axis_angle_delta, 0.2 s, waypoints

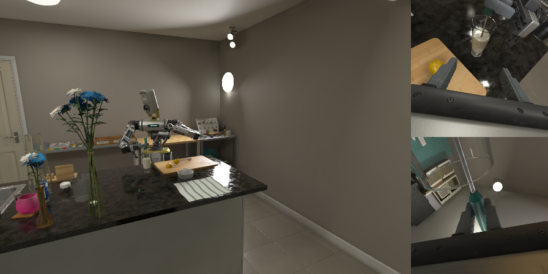R 658 19 228, 31 92 24, -95 32 0, 19. L 504 100 206, 72 -40 -57, -48 -88 0, 79. Base. Camera 2428 346 608, -98 8 -18, 9 100 -1

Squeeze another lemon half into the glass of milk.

right position: 0.4 0.7 0.0; rotation: 0.84 0.07 0.53 0.1; gripper: 0.0
left position: 0.0 0.0 0.0; rotation: -0.59 0.63 0.51 0.1
base: 0.0 0.0 0.0
